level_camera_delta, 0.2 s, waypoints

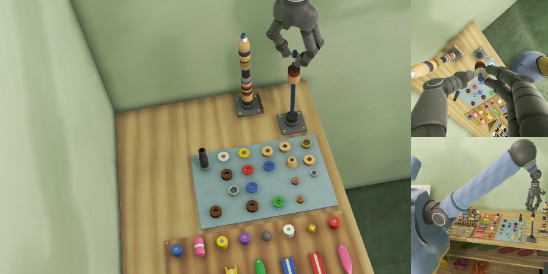R 126 937 943, 0 100 0, 83 0 -56, 22, tips 0 -22 175, 15 22 177, -15 21 177. Base. Camera 1220, -9 80 60, 99 11 0

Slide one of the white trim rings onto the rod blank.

R500530501500500500485t500508497i500493498m500494498 B500500500
